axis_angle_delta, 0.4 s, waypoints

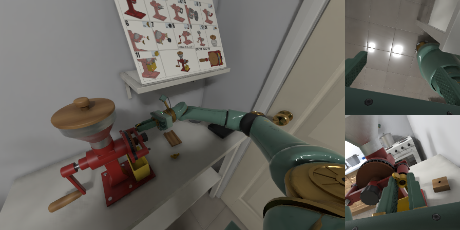R 526 -138 160, -1 100 0, 98 1 -22, 16. L 330 465 182, 0 0 -100, 0 -100 0, 110. Base. Head -34 34. Camera 171 -50 455, 68 -47 -56, -57 -83 0

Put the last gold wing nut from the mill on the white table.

right position: 0.0 -0.5 -0.1; rotation: 0.02 -1.00 0.00 13.4; gripper: 0.0
left position: 0.0 0.0 0.0
base: 0.0 0.0 0.0
